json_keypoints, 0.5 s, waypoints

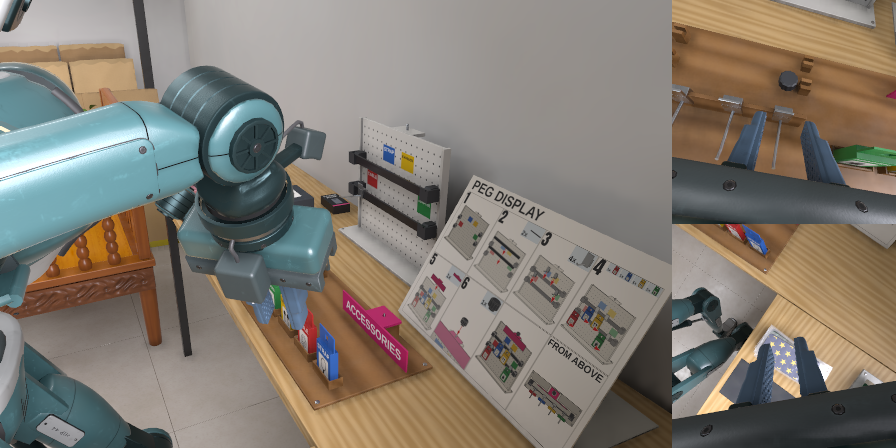R 306 -354 308, 25 34 -91, 79 -61 -1, 22. L 419 239 74, 71 5 -70, 8 -100 1, 37. Base. Camera 196 -765 574, 34 85 -39, 93 -37 0
{"right": {"points": [276.6, -394.2, 416.8, 289.5, -340.9, 308.0, 322.8, -366.8, 307.5]}, "left": {"points": [333.0, 232.3, 157.4, 421.1, 210.2, 73.9, 416.5, 267.2, 73.6]}, "base": [0.0, 0.0, 0.000]}

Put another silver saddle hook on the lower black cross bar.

{"right": {"points": [276.6, -394.1, 416.8, 289.6, -340.8, 308.0, 322.8, -366.7, 307.5]}, "left": {"points": [353.9, 232.6, 137.3, 442.1, 211.0, 53.9, 437.2, 267.9, 53.5]}, "base": [-0.1, 0.2, 0.000]}
